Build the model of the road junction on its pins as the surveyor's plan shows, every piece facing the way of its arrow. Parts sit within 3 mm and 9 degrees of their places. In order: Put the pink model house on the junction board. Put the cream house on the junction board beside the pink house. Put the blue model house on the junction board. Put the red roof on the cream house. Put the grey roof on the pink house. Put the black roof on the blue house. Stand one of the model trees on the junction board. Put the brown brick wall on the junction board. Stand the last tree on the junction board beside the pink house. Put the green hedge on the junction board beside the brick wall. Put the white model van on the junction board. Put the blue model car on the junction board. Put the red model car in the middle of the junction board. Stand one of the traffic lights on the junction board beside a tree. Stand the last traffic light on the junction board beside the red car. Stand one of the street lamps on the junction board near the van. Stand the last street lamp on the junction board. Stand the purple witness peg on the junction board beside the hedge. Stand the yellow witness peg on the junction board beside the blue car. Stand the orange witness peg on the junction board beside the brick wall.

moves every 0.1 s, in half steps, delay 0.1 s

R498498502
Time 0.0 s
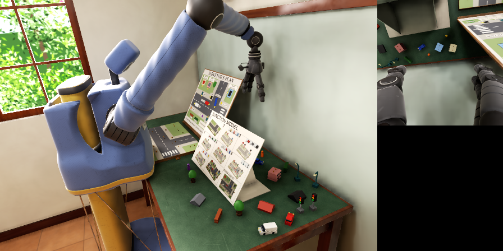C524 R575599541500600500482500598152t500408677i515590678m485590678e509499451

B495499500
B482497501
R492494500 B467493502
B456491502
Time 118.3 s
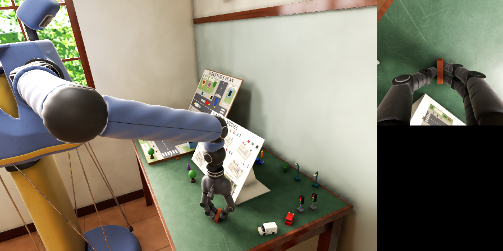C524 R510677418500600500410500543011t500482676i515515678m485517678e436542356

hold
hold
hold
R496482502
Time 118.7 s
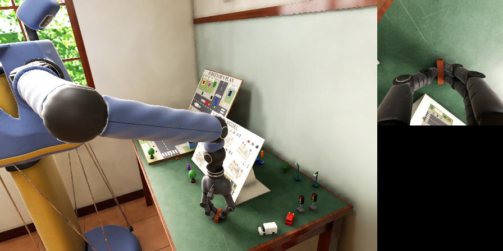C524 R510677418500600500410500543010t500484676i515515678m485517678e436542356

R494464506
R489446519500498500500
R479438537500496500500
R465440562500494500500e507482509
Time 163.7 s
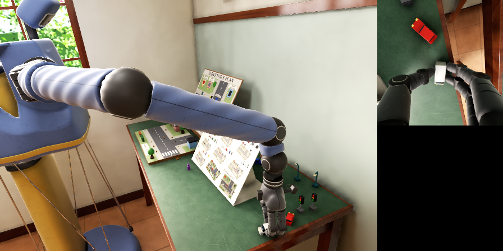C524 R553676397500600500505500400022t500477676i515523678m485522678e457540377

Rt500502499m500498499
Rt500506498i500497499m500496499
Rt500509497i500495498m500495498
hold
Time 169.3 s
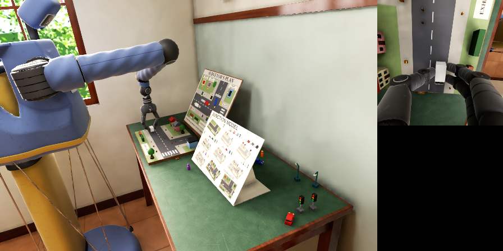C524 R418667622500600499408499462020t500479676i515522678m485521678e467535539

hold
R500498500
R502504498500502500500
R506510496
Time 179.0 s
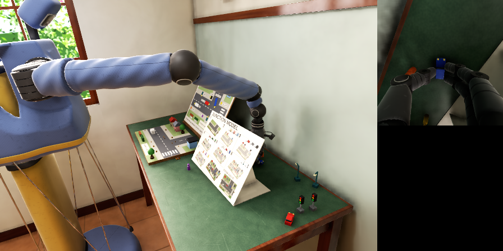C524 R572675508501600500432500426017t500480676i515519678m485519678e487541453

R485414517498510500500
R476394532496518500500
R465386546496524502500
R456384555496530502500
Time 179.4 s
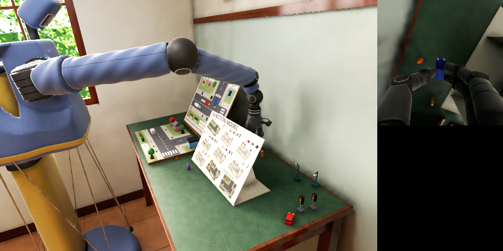C524 R568657512501600499426500433017t500480676i515519678m485519678e487531450

R451386561494532502500e496446532
R447392564494534502500e495444540
R443394566494536502500e490428549
R437396566494536504500e484420551
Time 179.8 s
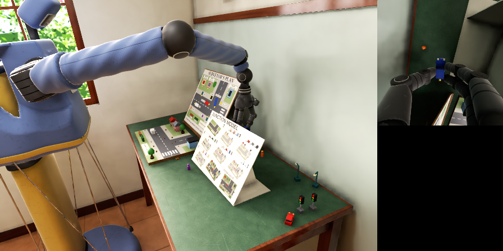C524 R558634524501600495412499452016t500480676i515519678m485519678e485518452

R431398563494536502500e482418553
R423404563496538502500e477416546
R415410560496540502500e475420542
R406422557496540502500e473426538
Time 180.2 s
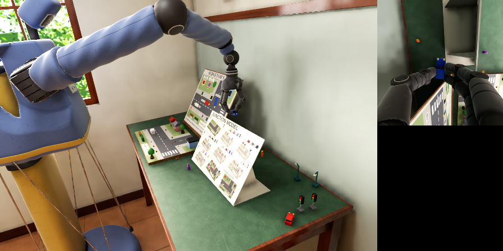C524 R541612538499600492402497481016t500480676i515519678m485519678e479495461

R398438557496540502500e478442528
R392460552498540502500e478450520
R392484548498538502500e487472513
R392512544500536502500e502504506
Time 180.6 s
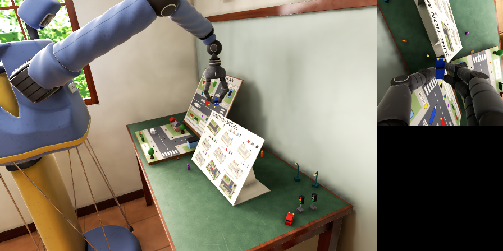C524 R523603548497600491400498505016t500480676i515519678m485519678e475484464

R394538544502536500500e514532501
R399562543502536500500
R400574545504534500500
R402584545504532500500
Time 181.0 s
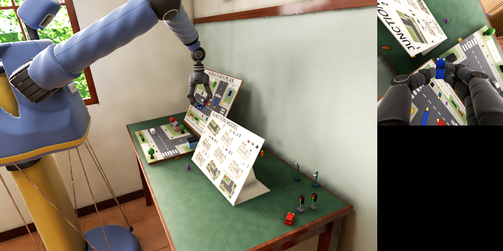C524 R502613557496600493405499531016t500480676i515519678m485519678e476487465

R407588543504530498500e527570520
R409592541504530496500e524570526
R413590542504530496500e522570532
R415592542504530498500e519576538
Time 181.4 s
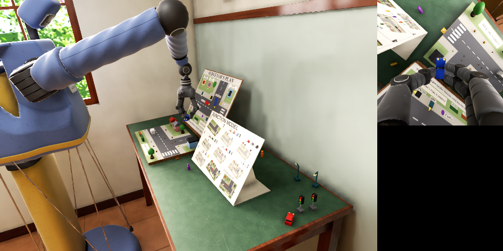C524 R483632566497600496414500551016t500480676i515519678m485519678e481501470

R419594540504528496500e517578543
R421598536504526496500e515584545
R427594537504524496500e510580549
R440584530502520498500
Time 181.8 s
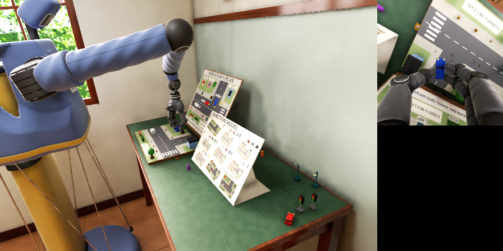C524 R467652574499600498426500567016t500480676i515519678m485519678e485516480

R454572521502514498500e506580529
R469554514502510498500e505570514
R479536507
R490516503
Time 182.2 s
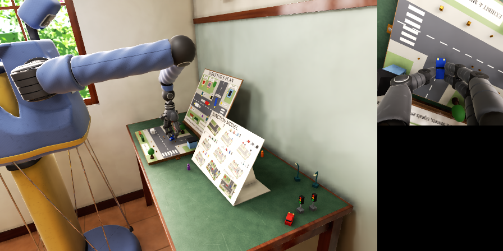C524 R459666578500600499433501575016t500480676i515519678m485519678e486531487

hold
R498498502
hold
hold
R502504500500502504500
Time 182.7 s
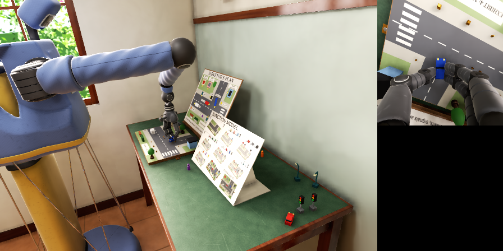C524 R458668578500600499433501574016t500480676i515519678m485519678e486533488

R506510500500502506500
R504510500500502506500
R500506502
R498504502
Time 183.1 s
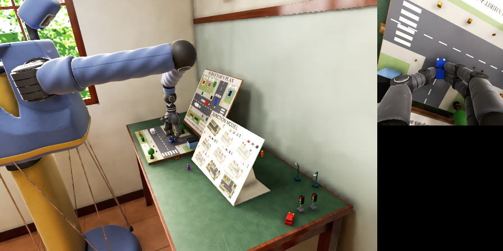C524 R459670578496600499434498575016t500480676i515519678m485519678e486535486

R498506502
R498508500
R498508500
R498508502
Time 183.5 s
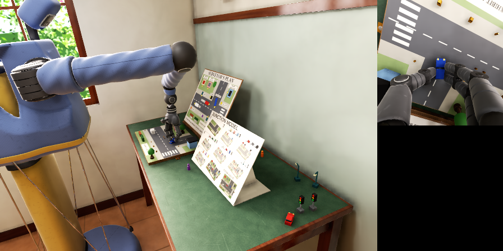C524 R459672578496600499434498575016t500480676i515519678m485519678e486537486

R498508502
hold
hold
R498498502
hold
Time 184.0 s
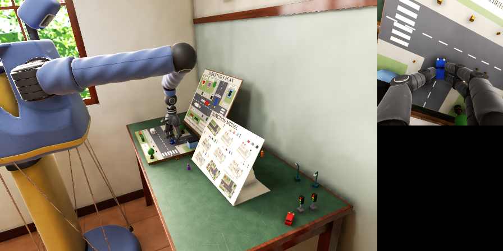C524 R459673578496600499434498575016t500480676i515519678m485519678e486538487

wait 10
Rt500506498i500496499m500496499
Rt500502500i500498500m500498500
Rt500499500i500501500m500501500
Rt500498500i500502500m500502500
Rt500497500i500503500m500503500
Rt500496500i500504500m500504500
hold
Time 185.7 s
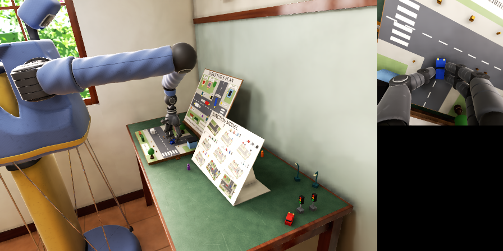C524 R459673578496600499434498575022t500477677i515522678m485522678e486538487

Rt500497500
Ri500502500m500502500
hold
R498496502
R498486500
R498472500
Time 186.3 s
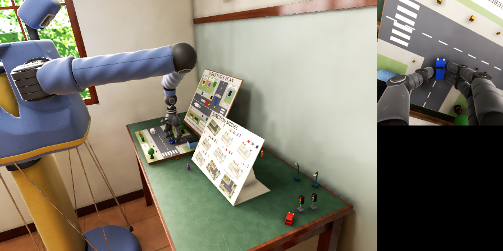C524 R459673578496600499434498575029t500473677i515525678m485525678e486538487

R500452494500502500500
R503434484498506500500t500498500i500502500m500502500
R512432467498514500500
R520440447500524500500t500498500e503464428
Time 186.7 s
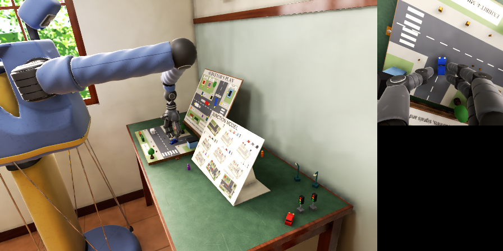C524 R460662576497600499437499577031t500472677i515526678m485526678e487530480

R534452420500536500500e503472398
R542460399500544500500e499480382
R546470387500548500500e493490371
R549478385500550500500e490496365
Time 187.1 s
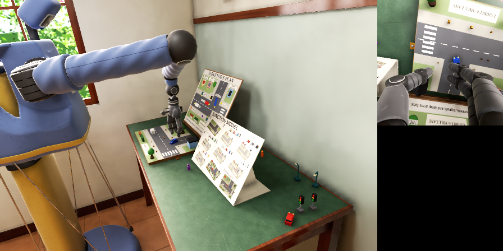C524 R467653561497600501456498590034t500471677i515527678m485527678e487525463

R549480385498550500500e484498368
R547484385498550500500e477502372
R547486385498550500500e471506374
R549484383500552500500e463502373
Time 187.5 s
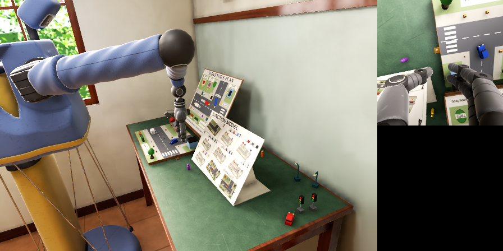C524 R477650536497600502491498600034t500471677i515527678m485527678e483525435

R549488381500552500500e457504374
R549488381498550500500e455504382
R549486383498550498500e452508392
R547486385498550498500e449512398
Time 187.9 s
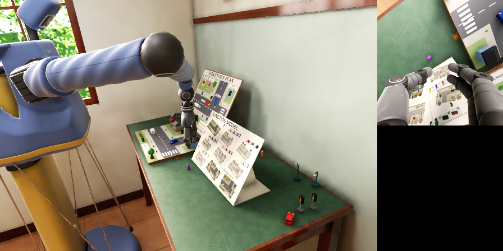C524 R488647511498600504528497596034t500471677i515527678m485527678e475525409

R547488385498550500500e447514402
R547488385498550500500e445510408
R549490383498550498500e442510412
R547488383498550498500e444510422
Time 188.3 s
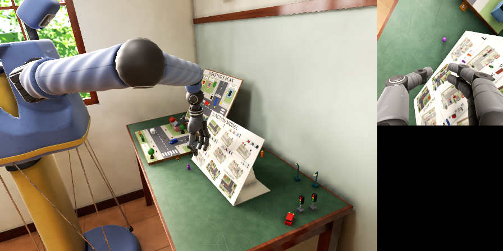C524 R499645483500600504564497577034t500471677i515527678m485527678e460527383

R547488383498550498500e443510426
R547490385498550498500e448512438
R549492385498550498500e450514442
R553492386498550500500e457514453
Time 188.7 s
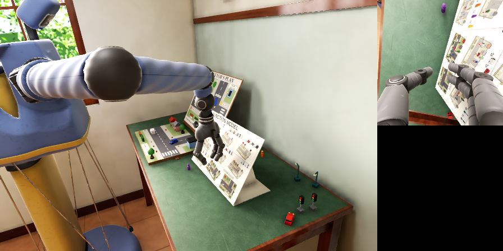C524 R509644461502600504585497552034t500471677i515527678m485527678e451528372

R555494386498550500500e465510463
R558496390498552498500
R568504399498550498500
R577512409498548500500
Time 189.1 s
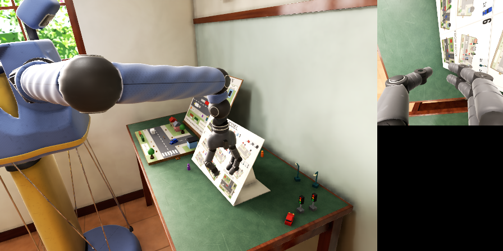C524 R521643437502600503598497517034t500471677i515527678m485527678e443531363

R592522425496548500500e530506528
R601532437496546500500
R608538452496542500500
R608544456498540500500
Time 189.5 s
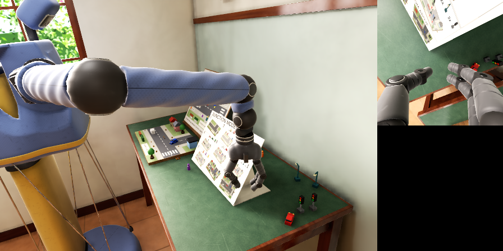C524 R539648419502600502598499483034t500471677i515527678m485527678e447533367

R605548464498538500500
R599552467498536500500e573540592
R582552476498530498500e565540591
R563548483498522498500e554544578
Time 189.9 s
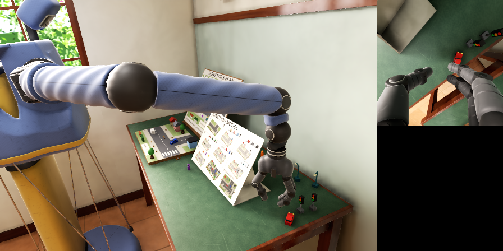C524 R561659410499600501590501456034t500471677i515527678m485527678e461539383

R541538491498514498500e541542563
R524530496496508498500e529538548
R512510501498504496500
hold
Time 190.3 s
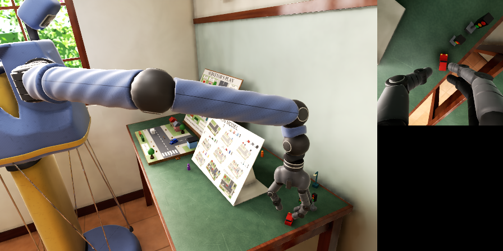C524 R572668406498600501583502445034t500471677i515527678m485527678e469545395

hold
hold
R502506504498502500500
R506514504498504500500
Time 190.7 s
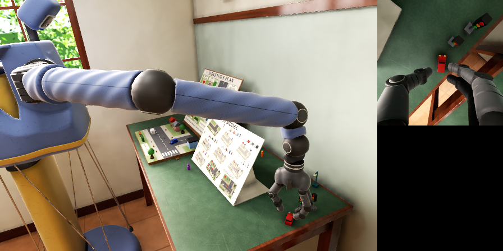C524 R572668407500600500583500444034t500471677i515527678m485527678e469545395

R504528504
R500534500498502498500
R498532500
R496522500
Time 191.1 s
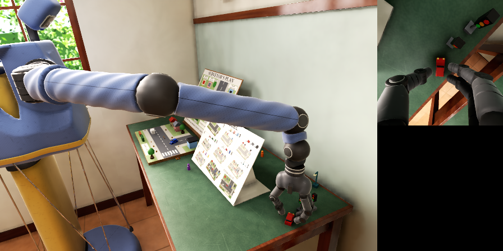C524 R574674407500600499582500442034t500471677i515527678m485527678e471549398

R496508502
hold
hold
Rt500504500i500496500m500496500
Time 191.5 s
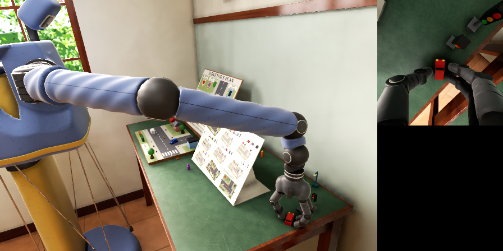C524 R574678407500600499582499442034t500471677i515527678m485527678e471551398

Rt500511500i500489500m500489500
Rt500503499i500498499m500498499
Rt500502500i500498500m500498500
Rt500501500i500499500m500499500
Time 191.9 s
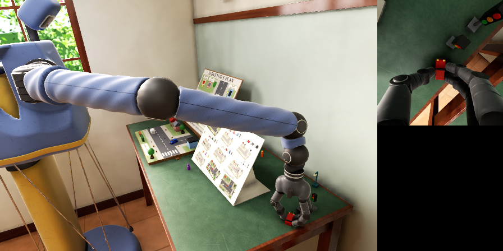C524 R574678407500600499582499442023t500477676i515522678m485522678e471551398

Rt500505499i500496500m500496500
Rt500508498i500494499m500494499
Rt500508497i500494498m500494498
hold
Ri500494498m500494498
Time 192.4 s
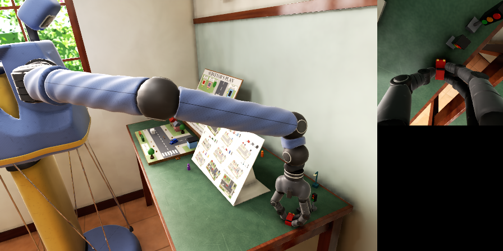C524 R574678407500600499582499442018t500480676i515520678m485520678e471551398

Rt500507498
hold
hold
hold
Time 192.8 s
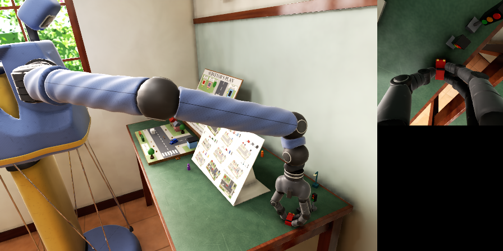C524 R574678407500600499582499442018t500480676i515520678m485520678e471551398

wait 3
R494482502
R492464501500498500500
R481440507500492500500
R469422512500486500500e484458469
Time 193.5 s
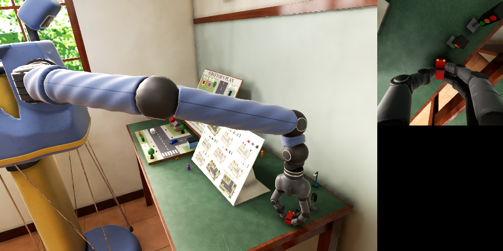C524 R573675407500600499582499443018t500480676i515520678m485520678e470550397

R446412522500474498500e466444445
R424410530500464498500e453444432
R409412537502456498500
R401426543502450500500
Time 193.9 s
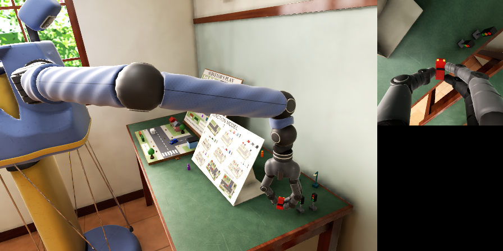C524 R564658411503600499591497458018t500480676i515520678m485520678e461537383

R400430547502448500500
R400434555504446500500
R401444565504444500500e457480459
R404450575504440502500
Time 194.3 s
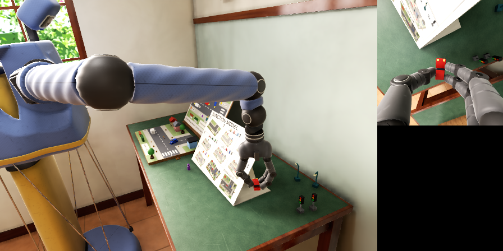C524 R543644421505600501600495493018t500480676i515520678m485520678e448531368

R415460590502438504500
R426470603502438504500
R433482613502436504500e526482528
R437488616502436504500e533480537
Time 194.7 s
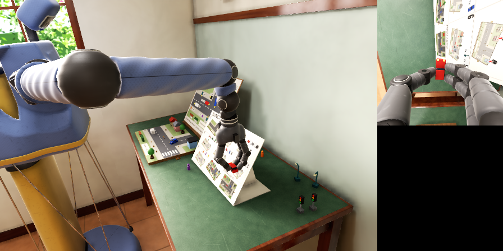C524 R526635438504600504593494536018t500480676i515520678m485520678e444527365

R441490618500438504500e543484547
R441494620500438504500e546484554
R443496622500436504500e551482564
R443498622500436502500e551486566
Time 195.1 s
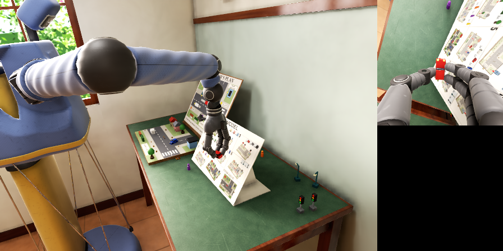C524 R514634462501600505568496573018t500480676i515520678m485520678e452523374

R441502620500438502500e551486570
R441504618500438502500e552484580
R441506618500436502500e552488584
R439508616500436500500e550492588
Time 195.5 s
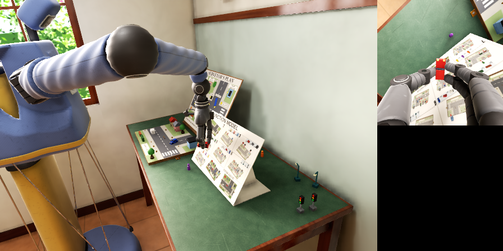C524 R502634487498600503528498596018t500480676i515520678m485520678e463518390

R439510616500438500500e548492590
R437512616500438500500e547496598
R435516614500438500500e543496599
R433518613502436500500e538498607
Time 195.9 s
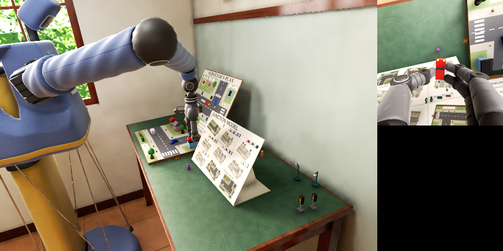C524 R490637511497600501482499598018t500480676i515520678m485520678e474516411

R436518612502438500500
R436518612502438498500
R434522609502438498500e527510618
R434524609500438498500e523508624
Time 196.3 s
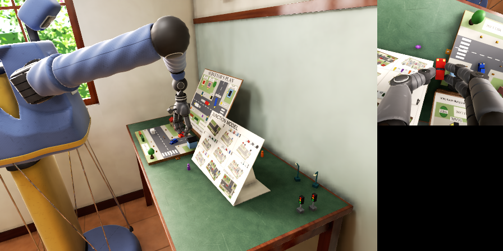C524 R477641535498600500440499580018t500480676i515520678m485520678e482515436

R436526610502438498500e515510625
R434528609502438500500e509512625
R434530607502438500500
R434530605502438498500
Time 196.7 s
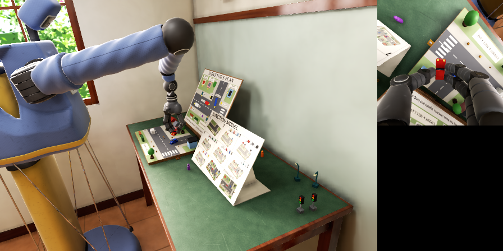C524 R464648558499600499411499545018t500480676i515520678m485520678e485516464

R434534605504438498500e493520618
R434536605504438500500
R438540600504442500500
R443542590502448500500
